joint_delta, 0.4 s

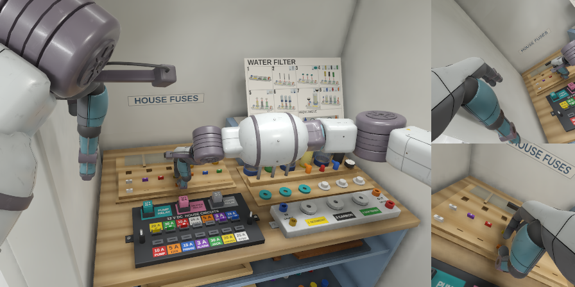R joints 105 18 -93 87 41 -72 91, 843 105 41, 6 14 -99, 98 -17 4, 8, tips 24 38 133, 26 78 136, 8 54 93. L joints 79 72 -14 134 68 -95 38, 575 359 410, 25 9 -96, -97 9 -24, 119, tips 22 14 152, 30 -130 154, 6 -130 154. Torso joints 453. Base. Camera 132 362 650, 75 -41 -52, -44 -90 7

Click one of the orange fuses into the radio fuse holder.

R497500499502492502505500t500500500i501500500m500500500 B500500500
